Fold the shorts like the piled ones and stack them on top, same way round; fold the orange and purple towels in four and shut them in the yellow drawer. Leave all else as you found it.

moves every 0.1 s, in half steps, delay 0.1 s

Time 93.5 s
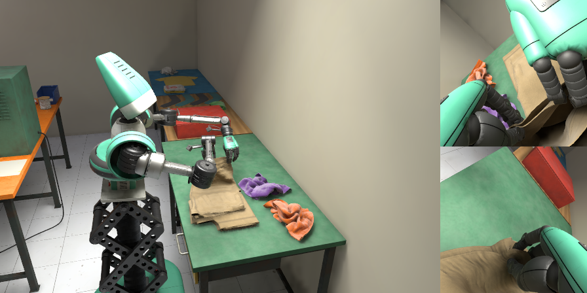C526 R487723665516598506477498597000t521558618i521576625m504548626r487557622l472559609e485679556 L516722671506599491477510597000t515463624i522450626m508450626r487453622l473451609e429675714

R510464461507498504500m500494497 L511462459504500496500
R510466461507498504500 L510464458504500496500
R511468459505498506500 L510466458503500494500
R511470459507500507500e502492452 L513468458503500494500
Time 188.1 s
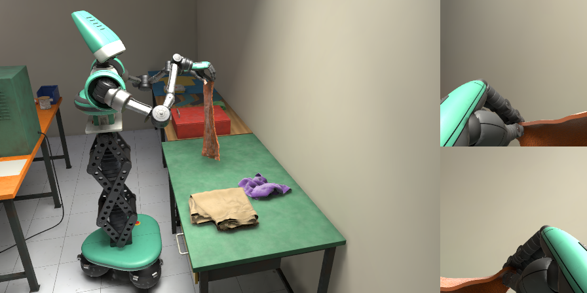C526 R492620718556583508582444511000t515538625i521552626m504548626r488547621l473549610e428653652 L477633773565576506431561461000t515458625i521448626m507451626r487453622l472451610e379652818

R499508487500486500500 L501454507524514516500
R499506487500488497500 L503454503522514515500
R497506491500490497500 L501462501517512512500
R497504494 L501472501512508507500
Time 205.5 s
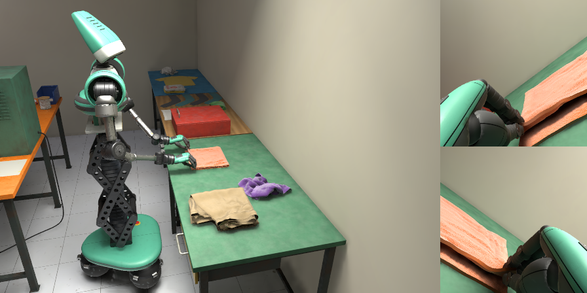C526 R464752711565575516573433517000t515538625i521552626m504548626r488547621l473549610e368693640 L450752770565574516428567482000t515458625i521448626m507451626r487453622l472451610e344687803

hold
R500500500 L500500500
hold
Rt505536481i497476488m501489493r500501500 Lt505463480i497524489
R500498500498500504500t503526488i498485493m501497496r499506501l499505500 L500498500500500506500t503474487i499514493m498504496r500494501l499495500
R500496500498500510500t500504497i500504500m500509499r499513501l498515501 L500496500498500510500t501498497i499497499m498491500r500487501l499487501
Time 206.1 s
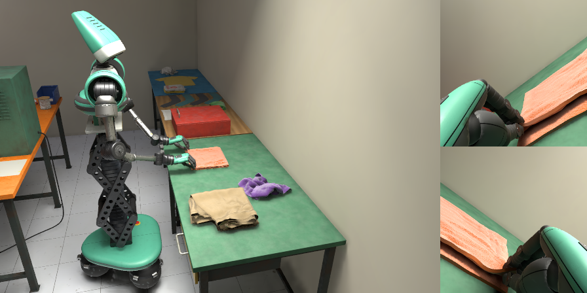C526 R463753711564575516573434518000t516538625i522553626m505548626r488547621l473549610e368693640 L449753770565575516427566482000t515459625i522448626m507451626r487453622l472451610e344687803

R500496500497500514500t499487500i500514499m498521501r500518501l499523501 L500496500497500514500t500515499i499485500m499483499r499479500l500480500
R500496500497500517500t499484501i501516500m499517500r500519501l500517500 L499496501497500517500t499519500i499484500m499486499r500482500
R497494500497500517500t499483501i500515499m499514499r501511499l501507499 L497494500495500518500t500520501i498485499m499486500r501490499l501493499
R497494500495500518500t500493500i500506499m500504499l501502499 L496494498495500518500t500508500i499494499m499493500r501496499l501495499
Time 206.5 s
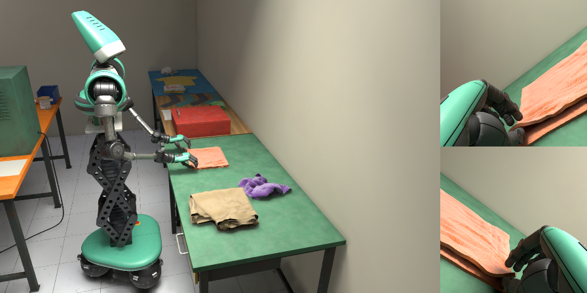C526 R463752711556582514580442519024t515528624i521567626m504567626r487567623l472570610e366693639 L449752770556582514421558481022t515472624i522434626m505435625r487432622l472432610e343685806

R494496500495500518500r500501499 L497496500495500518500m500497500
R496498498495500518500t500501500i500499500 L497498500495500518500
R496498498495500518500 L496498498495500518500e509488516
R493498498495500518500 L493498498495500518500
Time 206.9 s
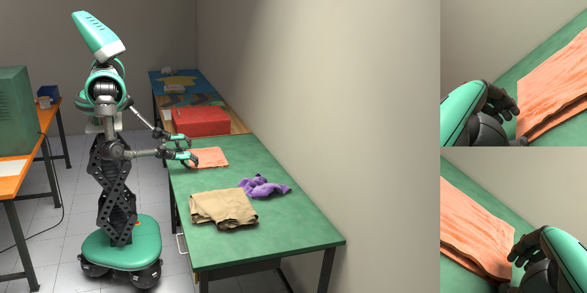C526 R462752711544589511587454521031t515524624i521570625m504570625r487570621l472571610e368692637 L448752770544589510414546479031t515477624i521430625m504430625r488430621l473429609e344684809

R490500498495500518500 L490500498497500520500i500501500
R487502498497500520500 L489502497497500520500
R486502497497500520500 L486502497495500518500
R486500497495500518500 L486500497495500518500
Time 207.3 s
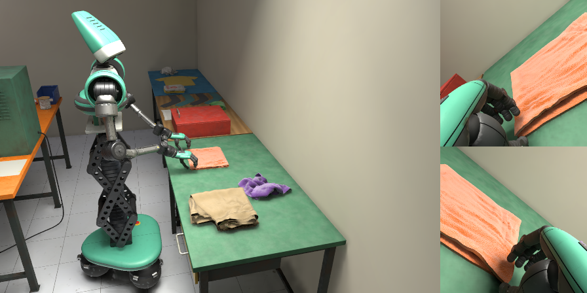C526 R459752710532595508592468522030t515524624i521569625m504570625r487570621l472571610e371691635 L445752769531595508408532478031t515476624i521431625m504431625r488430621l473428609e345682811

R487502495495500518500 L487500498497500517500
R486502497497500517500 L486502497497500517500
R484500498497500514500 L485502495497500514500
R483498497498500510500 L485500495498500510500
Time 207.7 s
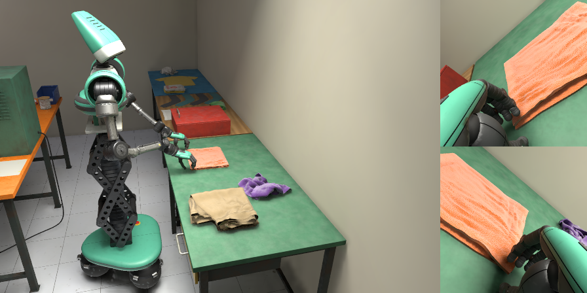C526 R455753709519598505595480522030t515524624i521569625m504570625r487570621l472571610e373690634 L441753768519598505405520477031t515476624i521431625m504431625r488430621l473428609e346680812

R485498495497500508500 L483498497497500508500
R483500494497500508500 L483500497497500508500
R483500497497498508500 L483500497498500507500
R482500495497500508500 L483500497500500508500
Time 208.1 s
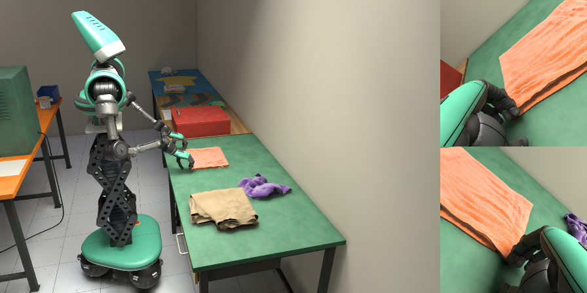C526 R452753708513599503596487523030t515524624i521569625m504570625r487570621l472571610e373690632 L438753767513599503404513477031t515476624i521431625m504431625r488430621l473428609e346680813

R486500497500500506500 L486500497498500507500
R492500497500500506500e506496492 L492498497498500504500
hold
R500498500 L497500500
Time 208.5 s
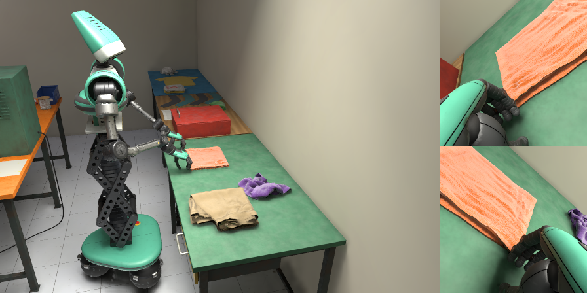C526 R449753708508600502597491523030t515524624i521569625m504570625r487570621l472571610e374689631 L435753767509600502403509477031t515476624i521431625m504431625r488430621l473428609e345679814

R499500501
L500500500
R499496501t500497500i500503500m500503500r500503500l500504499 L501496501499502501500t500504500i500495500m500496500r500496500l500495500
R498478504500492500500t500491500i500509500m500508500r500509500l500509499 L507478504500506503500t500509500i500490500m500490500r500490500l500491500e511484517
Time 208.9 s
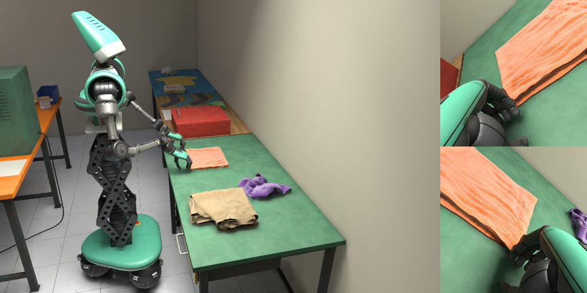C526 R449753708508600502597492523031t515524624i521570625m504570625r487570621l472572610e374689631 L435753767509600502403509477032t515477624i521430625m504430625r488429621l472427609e345679814

R500456508500484503500t500486500i500514500m500513500r500513500l501511500 L515456508500512503500t500514500i500485500m500485500r500487501l500486500
R498438516498476504500t500483500i500517500m500517500r500514500l500516500 L524436511500520506500t500517500i500483500m500483500r500485501l500484499
R495426521497470506500t500485500i500515500m500515500r500515500l500514498 L529426514500526506500t500514500i500486500m500486500r500486500l500487498
R492424524498468504500 L531424515498530504500
